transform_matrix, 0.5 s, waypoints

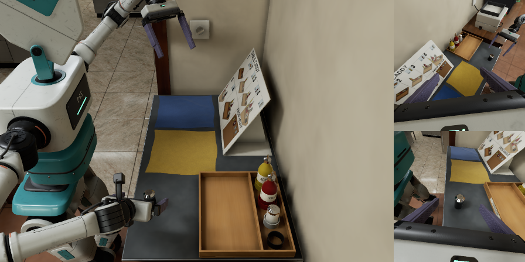R 358 -227 94, 13 75 -64, 99 -17 0, 128. L 449 204 388, 39 -52 -76, -77 -64 5, 128. Base. Camera 534 -893 885, -1 79 -62, 100 1 -1
right matrix: 0.109 0.986 0.129 0.358 0.635 -0.169 0.754 -0.227 0.765 0.000 -0.644 0.094; gripper: 0.128
left matrix: 0.515 -0.766 0.385 0.449 -0.567 -0.641 -0.517 0.204 0.643 0.048 -0.765 0.388; gripper: 0.128
base: 0.000 0.000 0.000

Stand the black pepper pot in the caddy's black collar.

right matrix: 0.110 0.986 0.129 0.369 0.635 -0.169 0.754 -0.179 0.765 -0.001 -0.644 0.053
left matrix: 0.515 -0.766 0.385 0.449 -0.567 -0.641 -0.517 0.204 0.643 0.048 -0.764 0.388
